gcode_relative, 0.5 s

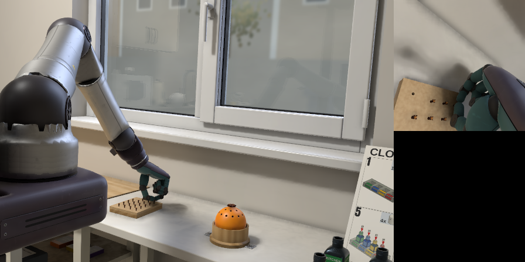R 633 205 23, -6 -16 -98, 95 -32 0, 0, tips 18 38 106, 19 53 108, 6 44 65, -10 41 58, -22 41 53. Base. Camera -366 -612 410, 82 56 -12, 56 -82 5

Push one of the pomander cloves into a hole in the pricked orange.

G91 G1 X-7.8 Y-19.4 Z34.3 A1.2 B-3.2 C-10.1 S0.0
M100 (middle) 0.0 0.2 -1.2
